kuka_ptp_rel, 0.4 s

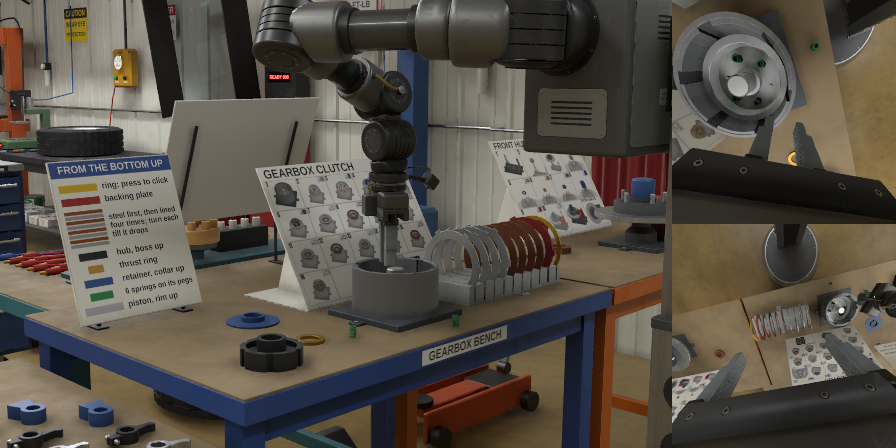R joints 163 20 -124 123 -47 55 -166, 356 -149 1355, 0 0 -100, 0 100 0, 110. L joints 93 27 -119 124 -65 -13 60, 396 195 946, 0 -1 -100, -83 56 -1, 28. Torso joints 846. Camera -720 1420 1268, 71 -69 -16, -70 -71 0

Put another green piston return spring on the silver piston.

R: PTP_REL {A1 -0.10, A2 -0.06, A3 -0.08, A4 -0.10, A5 -0.01, A6 -0.04, A7 -0.11}
L: PTP_REL {A1 -5.12, A2 11.58, A3 -2.42, A4 -2.79, A5 3.33, A6 -4.76, A7 -1.63}
